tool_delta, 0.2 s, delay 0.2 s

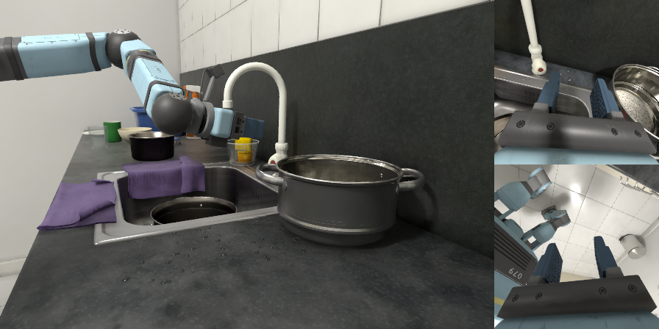R -432 -117 331, 0 100 0, 82 0 -57, 50. L 7 75 683, 84 20 51, 52 0 -86, 48. Camera 395, 0 22 98, 100 0 0

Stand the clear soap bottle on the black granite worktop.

R500501500500500500500 L487501497491497513505
